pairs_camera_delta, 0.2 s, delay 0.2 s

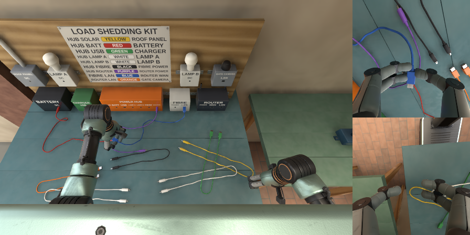R 344 270 702, 0 52 85, -100 -1 0, 37, tips 0 -27 129, 12 26 130, -12 26 130. L -273 113 812, 1 53 85, -42 77 -48, 7, tips 0 14 128, 12 -7 131, -12 -13 130. Base. Head 0 58. Camera 817, 0 -52 -85

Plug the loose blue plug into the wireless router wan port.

R: position x=+0 y=+0 z=+0 rotation rx=-0.1 ry=+0.1 rz=+0.0 grip=+1 thumb thumb_x=+0 thumb_y=+0 thumb_z=+0 index index_x=+0 index_y=+0 index_z=+0 middle middle_x=+0 middle_y=+0 middle_z=+0 | L: position x=+21 y=-1 z=-1 rotation rx=+0.0 ry=+10.0 rz=+15.6 grip=-7 thumb thumb_x=+0 thumb_y=-19 thumb_z=-12 index index_x=+0 index_y=+17 index_z=-11 middle middle_x=+0 middle_y=+16 middle_z=-9 | base forward=+0 left=+0 turn_left=+0.0 | head pan=-0.1 tilt=-0.1
